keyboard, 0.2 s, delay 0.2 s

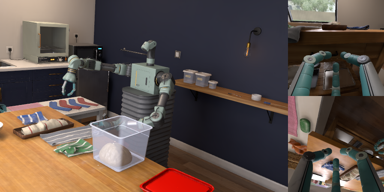R -516 562 2034, -19 95 -23, 68 -4 -73, 26, tips 0 -21 147, 18 10 147, -18 11 147. L -305 744 1827, -80 1 -60, -52 -51 68, 28, tips 0 22 147, 19 -11 146, -19 -11 147. Base. Camera 1579, 2 25 97, 100 -9 0

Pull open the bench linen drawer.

L> d6 f5 s4 q1 l1 x1
